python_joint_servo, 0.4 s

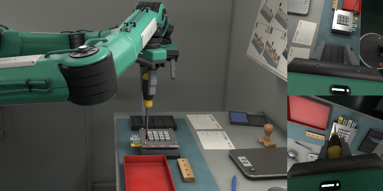R joints 99 20 -81 87 97 -102 -138, 604 -36 229, 1 0 -100, -45 89 -1, 29. L joints 78 45 -62 77 115 -84 -59, 689 224 197, -1 -70 -72, -100 1 0, 52. Torso joints 490. Base. Camera 484 -1105 559, 10 95 -31, 100 -9 3
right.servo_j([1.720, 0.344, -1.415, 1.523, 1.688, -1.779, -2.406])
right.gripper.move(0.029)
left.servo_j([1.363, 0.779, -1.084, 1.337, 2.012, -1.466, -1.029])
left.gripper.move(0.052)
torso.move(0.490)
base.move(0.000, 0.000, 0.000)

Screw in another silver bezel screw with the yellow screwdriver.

right.servo_j([1.711, 0.350, -1.401, 1.534, 1.681, -1.787, -2.595])
right.gripper.move(0.019)
